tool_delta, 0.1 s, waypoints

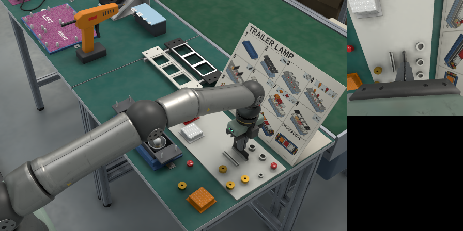R 227 1041 915, 0 100 0, 82 0 57, 2. Base. Camera 1089, 1 70 71, 100 -1 0

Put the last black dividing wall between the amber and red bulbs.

R497486460500500501498 B500500500
